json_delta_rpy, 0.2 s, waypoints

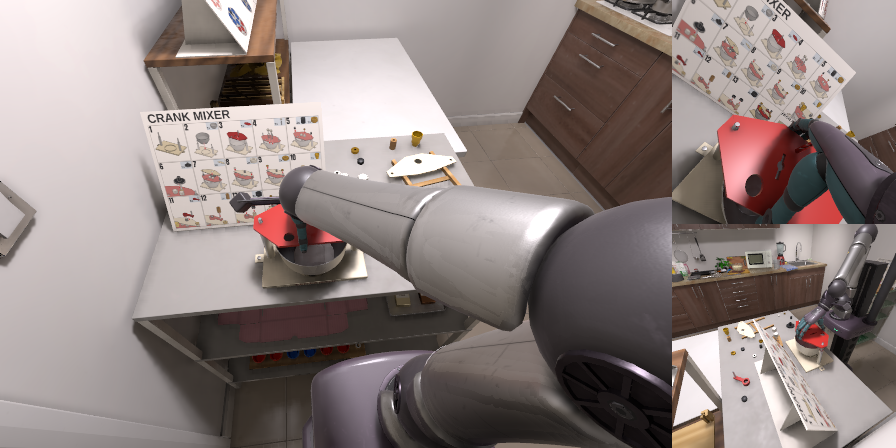R 422 172 137, 3 2 -100, 100 0 3, 96, tips 16 -24 117, 21 117 117, 5 117 119, -12 116 116, -28 109 99. Base. Camera 15 145 634, 62 -7 -78, -11 -99 0

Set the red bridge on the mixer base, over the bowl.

{"arm": {"position": {"x": -0.2, "y": -0.2, "z": 0.8}, "thumb": {"thumb_x": -5.0, "thumb_y": 7.0, "thumb_z": 2.0}, "index": {"index_x": -0.3, "index_y": -15.8, "index_z": 5.5}, "middle": {"middle_x": 0.2, "middle_y": -7.7, "middle_z": 1.7}, "ring": {"ring_x": 0.7, "ring_y": -9.1, "ring_z": 3.0}, "little": {"little_x": 0.0, "little_y": 0.9, "little_z": -0.1}}, "base": {"forward": 0.1, "left": 0.0, "turn_left": 0.0}}
